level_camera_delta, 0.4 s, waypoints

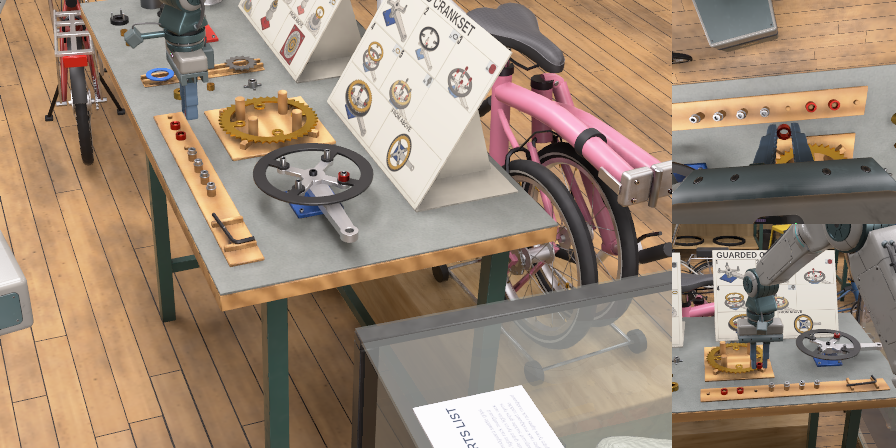R -244 896 1753, 0 100 0, -35 0 94, 18. Base. Camera 985, 1 54 84, 100 -1 0

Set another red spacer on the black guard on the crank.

R642475433500500500482 B500500500
